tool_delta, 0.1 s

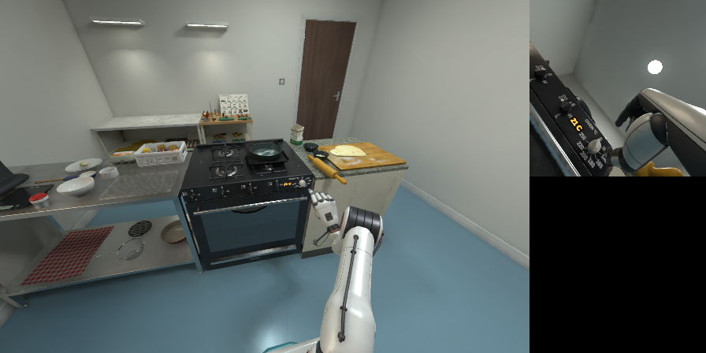R 267 633 799, -20 1 98, -31 -95 -6, 31, tips 21 30 177, 21 103 178, 9 61 105, -14 58 93, -31 55 84. Base. Head -12 32. Camera 1452, 0 53 85, 100 0 0

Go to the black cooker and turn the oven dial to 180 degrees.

done
